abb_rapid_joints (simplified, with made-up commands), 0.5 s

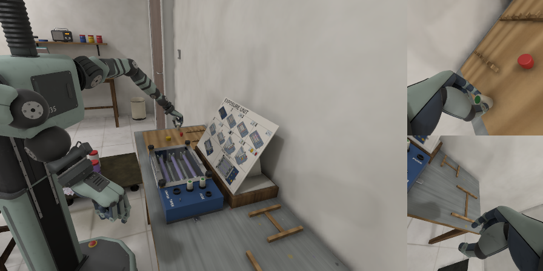R joints 134 55 38 134 50 27 -22, 439 -245 1013, 0 0 -100, 100 0 0, 23, tips 13 15 105, 13 64 106, 6 37 63, -8 34 55. L joints 144 86 -31 62 -8 -11 -56, 299 718 841, 0 0 -100, -86 -51 0, 8, tips 13 -23 104, 13 -51 105, 6 -36 60, -8 -34 54. Torso joints 808. Base. Camera 684 -552 1376, -15 90 -42, 98 18 4
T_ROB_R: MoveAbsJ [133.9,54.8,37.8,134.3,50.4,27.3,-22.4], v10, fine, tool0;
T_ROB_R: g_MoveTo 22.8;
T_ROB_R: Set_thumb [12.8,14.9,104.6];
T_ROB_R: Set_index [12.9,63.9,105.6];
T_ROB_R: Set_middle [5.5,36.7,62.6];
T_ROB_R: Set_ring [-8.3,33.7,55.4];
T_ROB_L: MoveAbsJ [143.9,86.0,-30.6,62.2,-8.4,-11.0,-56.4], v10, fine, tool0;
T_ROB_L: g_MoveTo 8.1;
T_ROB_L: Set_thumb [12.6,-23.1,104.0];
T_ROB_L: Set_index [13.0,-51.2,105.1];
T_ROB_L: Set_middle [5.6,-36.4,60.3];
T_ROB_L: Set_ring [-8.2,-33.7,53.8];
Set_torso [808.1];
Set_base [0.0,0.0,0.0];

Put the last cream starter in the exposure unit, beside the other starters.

T_ROB_R: MoveAbsJ [134.0,54.8,37.8,134.4,50.4,27.3,-22.3], v10, fine, tool0;
T_ROB_R: g_MoveTo 23.1;
T_ROB_R: Set_thumb [12.7,14.9,104.5];
T_ROB_R: Set_index [12.9,64.0,105.5];
T_ROB_R: Set_middle [5.7,37.1,62.1];
T_ROB_R: Set_ring [-8.3,33.6,54.8];
T_ROB_L: MoveAbsJ [144.8,77.4,-43.4,66.7,-18.1,-9.3,-45.1], v150, fine, tool0;
T_ROB_L: g_MoveTo 0.0;
T_ROB_L: Set_thumb [13.6,-38.1,99.4];
T_ROB_L: Set_index [14.8,-38.2,100.1];
T_ROB_L: Set_middle [5.7,-36.4,56.4];
T_ROB_L: Set_ring [-8.2,-33.7,50.4];
